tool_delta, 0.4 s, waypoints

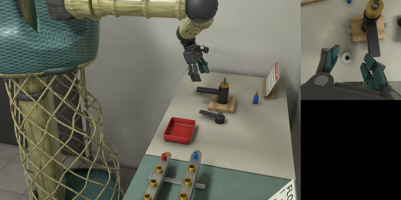R 250 722 1629, 36 93 -1, -59 22 -77, 70. Base. Camera 842, 0 47 88, 100 0 0

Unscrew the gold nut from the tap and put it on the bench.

R586499468481485585500 B500500500
